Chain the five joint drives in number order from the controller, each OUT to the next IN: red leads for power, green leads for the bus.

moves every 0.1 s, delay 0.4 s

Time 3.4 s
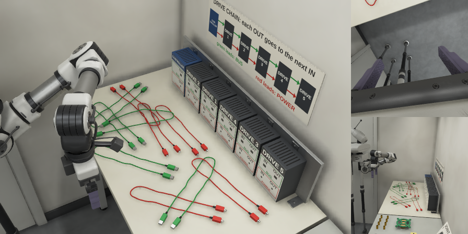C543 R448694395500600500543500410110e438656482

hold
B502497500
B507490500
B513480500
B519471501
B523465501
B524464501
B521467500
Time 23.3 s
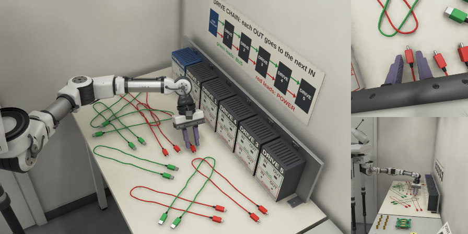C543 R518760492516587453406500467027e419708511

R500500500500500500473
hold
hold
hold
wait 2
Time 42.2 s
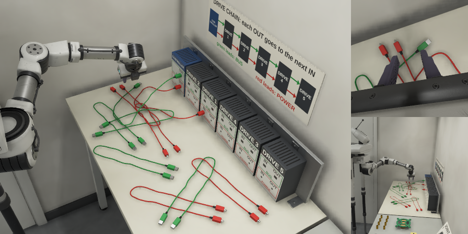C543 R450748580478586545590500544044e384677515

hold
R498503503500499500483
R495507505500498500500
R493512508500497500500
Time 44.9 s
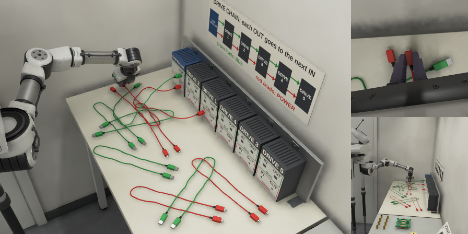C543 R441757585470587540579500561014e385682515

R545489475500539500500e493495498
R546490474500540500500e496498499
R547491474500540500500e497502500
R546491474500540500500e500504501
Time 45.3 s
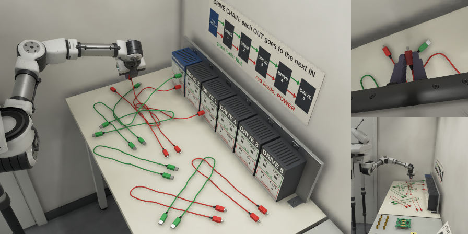C543 R453742578484586548595500531014e382674514

R546491474501540499500e503506502
R546492474501540499500e507510503
R545494475500538500500e512511503
R543497478500535500500
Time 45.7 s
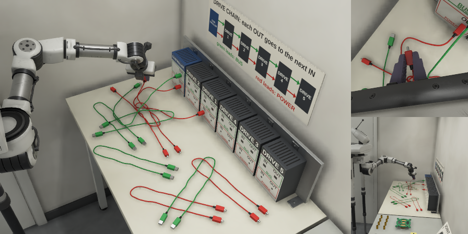C543 R471738568511587548597501476014e380672513

R536508485500527500500
R529520493501518500500
R521532501500509500500
R516537506e517522502
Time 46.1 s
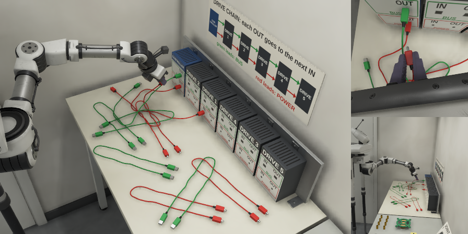C543 R490735558535587535571500429014e383676514

R512535507e515518501
R510527505e512512500
R505515503e507507500
Re502503500
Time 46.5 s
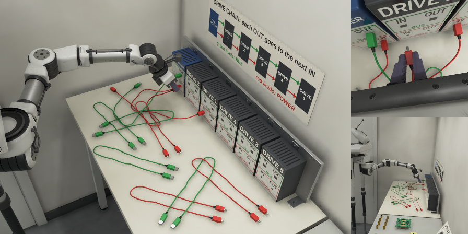C543 R502740554543587524548500413014e391684516

hold
hold
hold
R505501502501500500500
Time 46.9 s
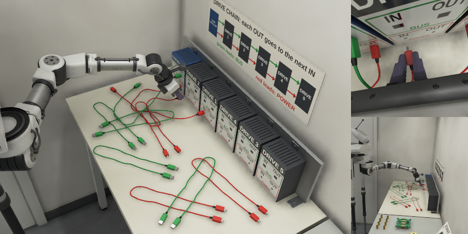C543 R507753557544587523547500412014e396690516

R510501505
R511501505501500500500
R508500504
R506500503
R506500503
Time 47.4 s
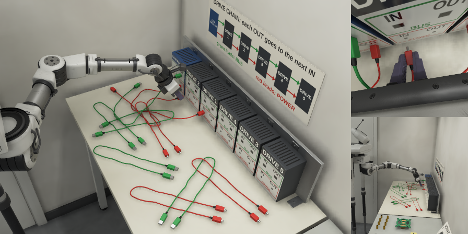C543 R507753557544587524548500412014e396690516

R507500504
R508500504
R509501505
R510501505
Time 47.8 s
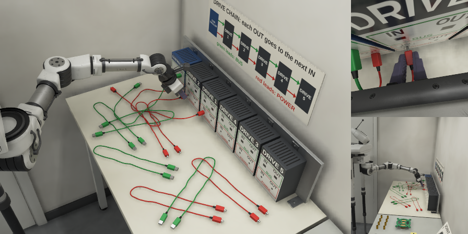C543 R510753559544587525547501412014e400691516

R510501505
hold
hold
R502500501
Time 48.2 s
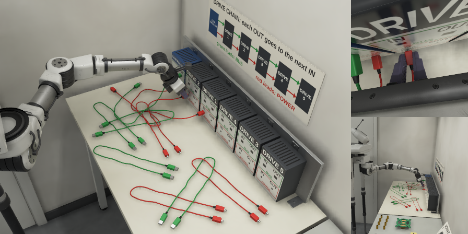C543 R512753560542587524547501412014e403692515

R499500499
R498500499
hold
hold
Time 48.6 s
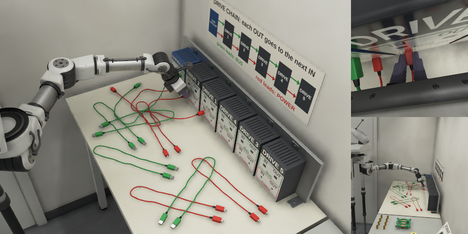C543 R512753560542587524547501412014e404692515

R500500499
R500500500500500500513
hold
R500500500
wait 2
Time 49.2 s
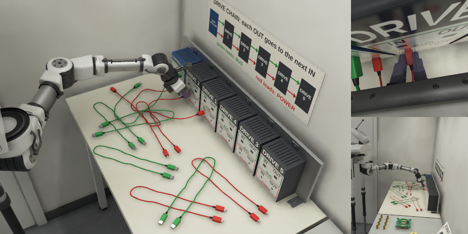C543 R512753560544586525548501412014e402692516

hold
R496490498e494489500
R490480495
R484467492
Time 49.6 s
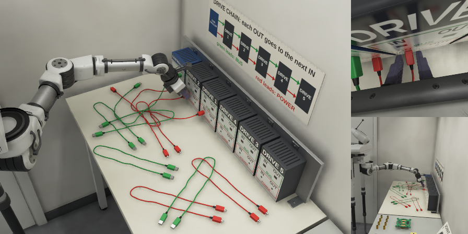C543 R512753560544586525548501412027e402692516

R480463490499499500500
R475464493499495500500
R469473498499489500517e474476498
R462487505500479500500e473474496
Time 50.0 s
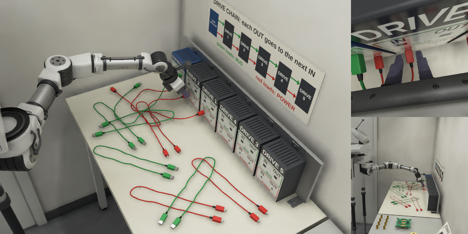C543 R511749559544586525548501412027e400689516

R455499511499470500500
R451508515499464500500
R448511517499461501500
R448512518499460500500e488488496
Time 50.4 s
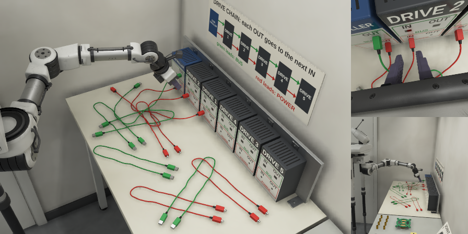C543 R501736556542586528554501416027e390680515

R447512518499460500500
R448512518499460500500
R448512518499460500500e495499499
R448512518500460500500e497501500
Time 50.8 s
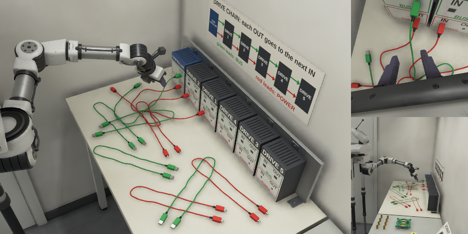C543 R482738561525586544586501449044e381674514

R448512518500461500500e498504501
R452516516499464500500e499509502
R457519515499468500500e499511502
R468520511500475500500e502512503
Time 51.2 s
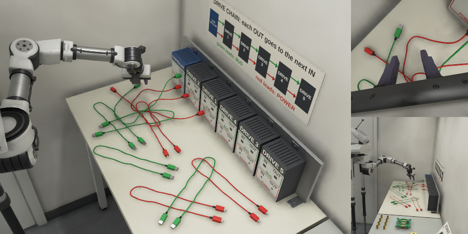C543 R461742568499587550600500502044e377672513

R478517507500483500500
R489510503500491501500
hold
hold
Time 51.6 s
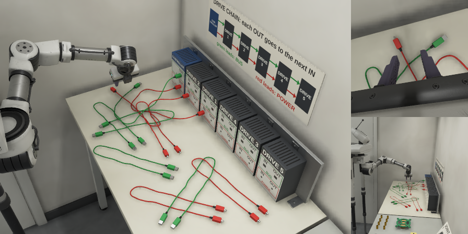C543 R441748574475587543587500550044e376675513

hold
R498503502500500500483
R495508505500499500500
R493512507500498500500
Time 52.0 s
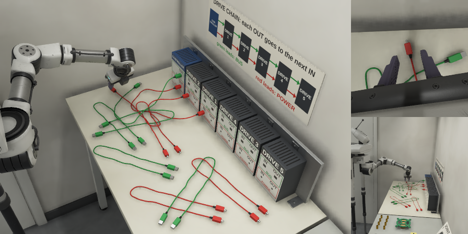C543 R435753576468587538577500564044e377678514

R493514508500497500500
R494514507
R495513505
R497509503
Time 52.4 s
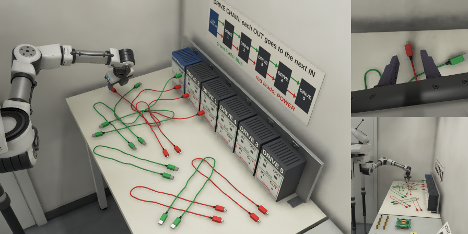C543 R434754577468586538577500564044e377679514

R498507501
hold
hold
hold
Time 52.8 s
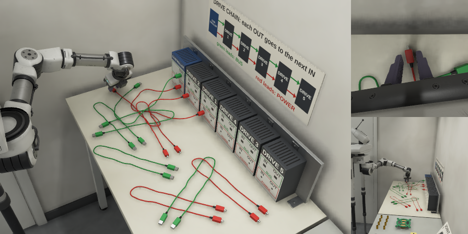C543 R431760580466586537575500566027e377682515

R500500500500500500473
hold
hold
hold
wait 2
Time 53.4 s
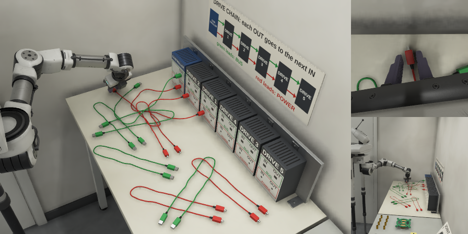C543 R431761580467586537575500566027e377683515

R500498500
R501491500
R502483499500501500500e499488498
R508472494500504499500e498481497
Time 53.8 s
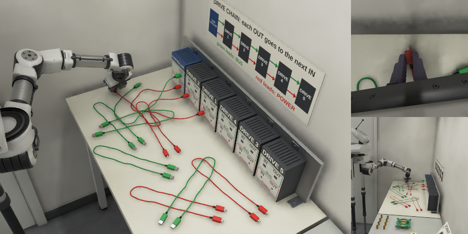C543 R431761580467586537575500566014e377683515

R515466488500508500500e497476495
R525464481500514500500
R533469475500519500500
R540478470500523500500e502483496
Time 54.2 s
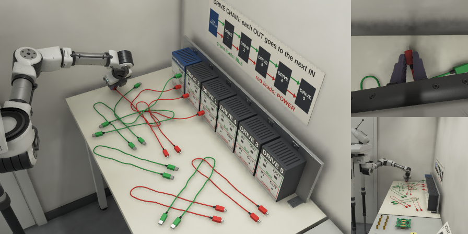C543 R432758580467586538575500566014e376682515

R543486466500525500500e505486497
R546491464500527500500
R547493464500527500500
R547494464500527500500e511496500
